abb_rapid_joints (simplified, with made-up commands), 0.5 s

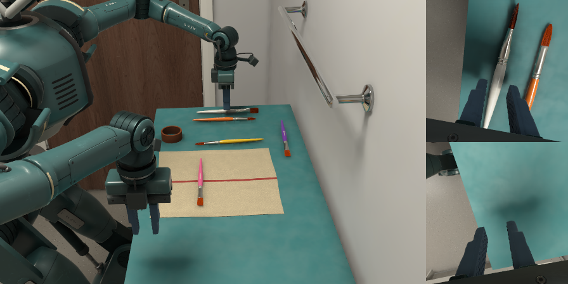R joints 112 76 -116 137 -90 82 -30, 306 -276 93, 1 1 -100, 100 0 1, 26. L joints 95 62 -109 93 -89 75 30, 474 359 35, 1 0 -100, -3 -100 0, 27. Torso joints 337. Base. Camera 451 -951 679, -2 86 -51, 100 0 -3
T_ROB_R: MoveAbsJ [112.1,76.3,-116.5,137.4,-90.2,82.1,-30.3], v10, fine, tool0;
T_ROB_R: g_MoveTo 26.5;
T_ROB_L: MoveAbsJ [94.6,61.5,-108.8,93.3,-88.8,74.9,29.7], v10, fine, tool0;
T_ROB_L: g_MoveTo 26.6;
Set_torso [337.4];
Set_base [0.0,0.0,0.0];

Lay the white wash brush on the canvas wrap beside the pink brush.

T_ROB_L: MoveAbsJ [92.0,60.5,-109.3,91.9,-89.9,72.0,29.4], v50, fine, tool0;
